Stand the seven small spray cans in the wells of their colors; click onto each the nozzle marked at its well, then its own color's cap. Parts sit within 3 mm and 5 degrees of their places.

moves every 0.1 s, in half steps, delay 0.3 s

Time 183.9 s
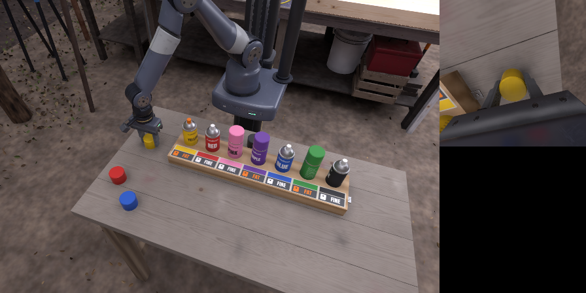C549 R437698435500600500408500538048e476570462

R509430501
R519416499
R532408498
R544410497
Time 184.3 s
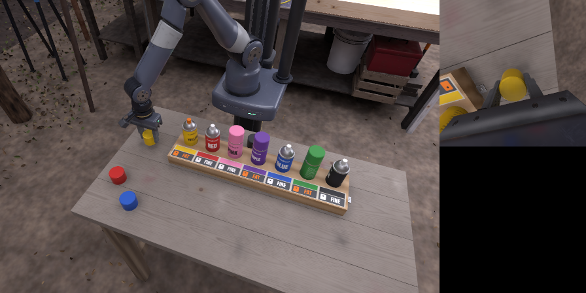C549 R438691435500600500408500538048e479567464

R556416495
R568426492
R577438493
R583444492
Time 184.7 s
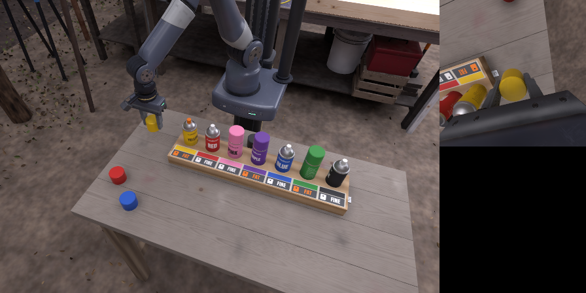C549 R446672434499600499408500538048e492556470

R587448491
R582462491
R571482493
R552500494
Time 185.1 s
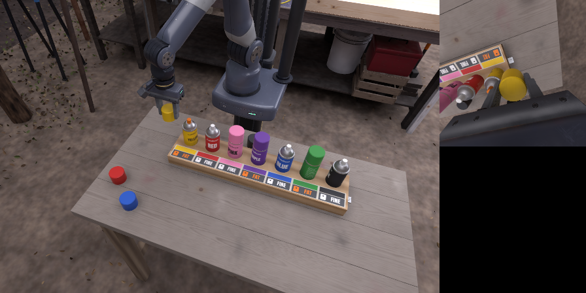C549 R463658432499600500408499538048e508548478

R527514498
R508516499
R502508499
R500502500
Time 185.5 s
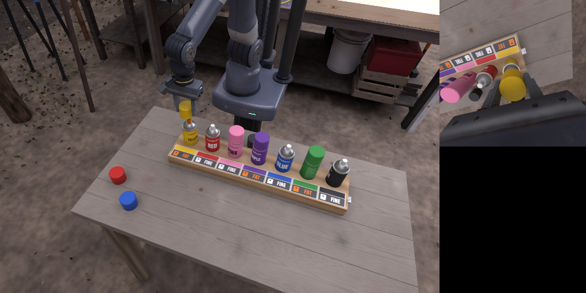C549 R476655431499600500408500538048e517545483

hold
hold
R500514500
R500530500
R501538502
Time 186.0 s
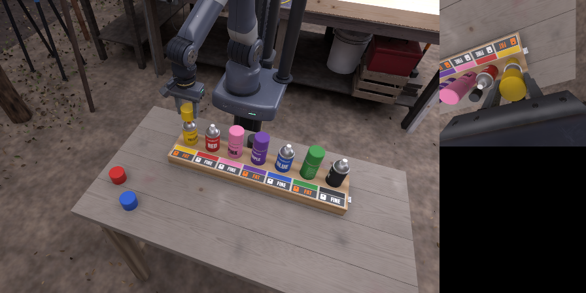C549 R477657431500600500408500538048e516545482

R501538502
R501532502
R500526500500500500490
R500528500
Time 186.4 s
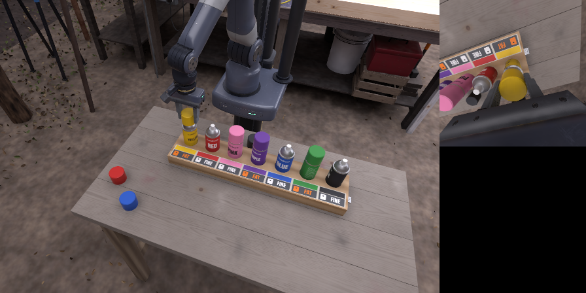C549 R477664431500600500408500538049e514546479

R500530500
R500526500
hold
hold
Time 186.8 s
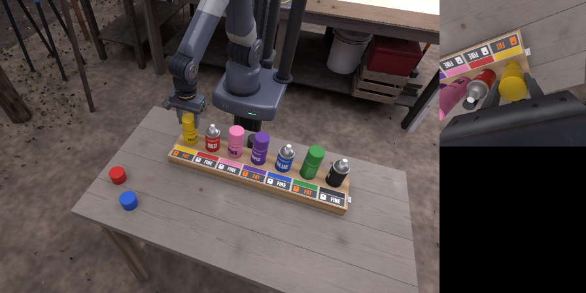C549 R477669431500600500408500538050e511548475

R500512500
R500502500500500500519
R500500500
hold
hold
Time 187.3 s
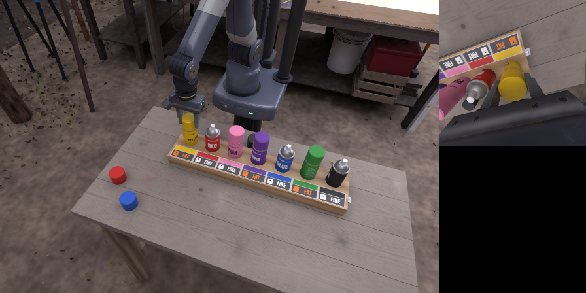C549 R477669431500600500408500538051e511548475

R498494501500500500504
R498472501
R498448501
R487426494
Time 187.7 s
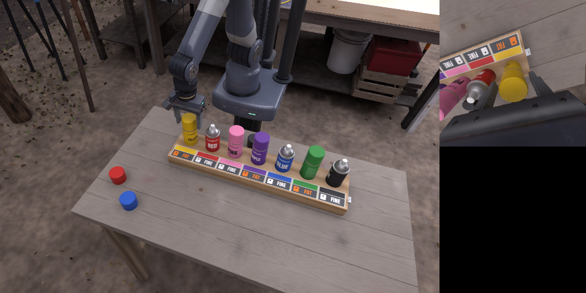C549 R477669431500600500408500538070e511548475

R472422483
R447454470
R425496457
R413528451
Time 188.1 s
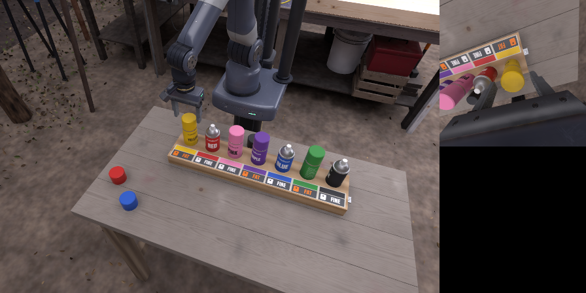C549 R476659430500600500408500538074e515546480

R416542452
R421550454
R422552456
R424554455
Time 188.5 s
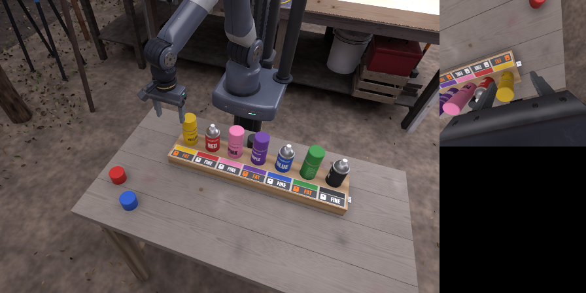C549 R461655421500600500408500538074e507549473

R424554455
R424552455
R422554456
R422554456
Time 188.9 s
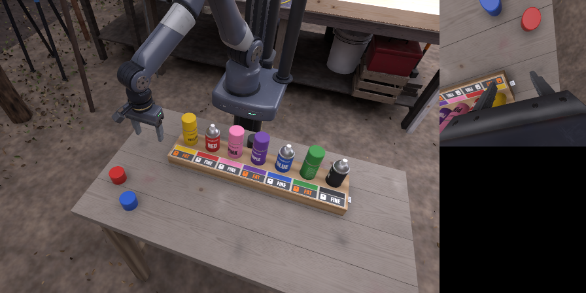C549 R443666411500600500408500538074e492560460

R426552456
R435546461
R449538471
R470532484
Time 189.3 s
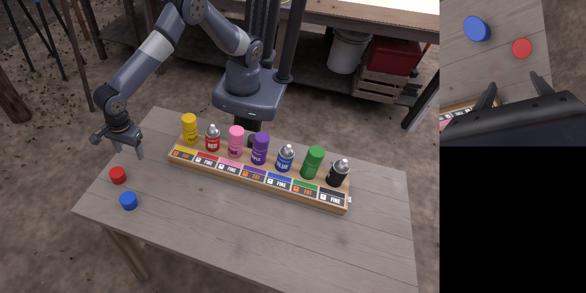C549 R426678401500600500408500538074e478576450

R489526494
R497514499
hold
hold
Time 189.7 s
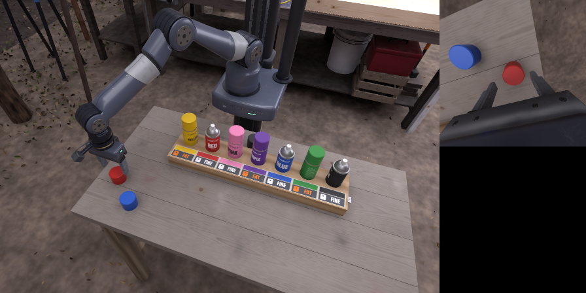C549 R415687395500600500408500538074e470590445

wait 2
R503498501
R505498502
hold
R501496502
